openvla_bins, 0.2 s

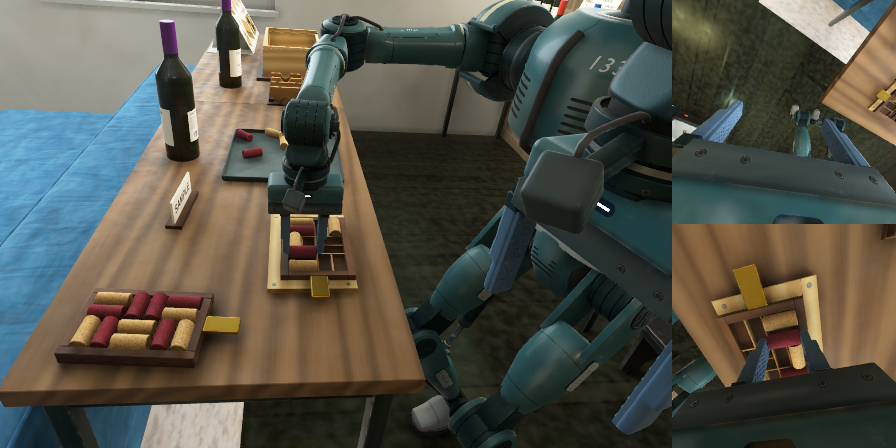R -54 33 727, -7 82 56, -99 -1 -12, 44. L 150 74 298, -8 83 56, -37 -54 75, 110. Base. Camera 1302, 8 -83 -56

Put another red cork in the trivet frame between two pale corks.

128 133 131 128 128 129 93 128 128 128 128 128 128 255 128 128 128
